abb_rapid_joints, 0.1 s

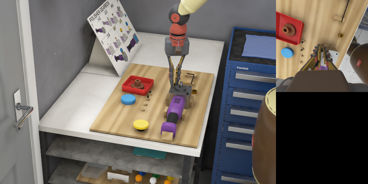R joints 14 10 32 98 0 39 63, 535 -128 95, 0 0 -100, -97 -22 0, 7. Torso joints 258. Base. Camera 385 1549 943, 15 -87 -48, -98 -19 2
MoveAbsJ [14.4,10.1,32.5,97.9,0.1,39.3,62.6], vmax, fine, tool0;
g_MoveTo 6.5;
Set_torso [258.2];
Set_base [0.0,0.0,0.0];

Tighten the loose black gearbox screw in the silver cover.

MoveAbsJ [14.5,9.7,32.6,98.3,0.1,39.3,92.6], vmax, fine, tool0;
g_MoveTo 0.3;
Set_base [0.1,0.0,0.0];
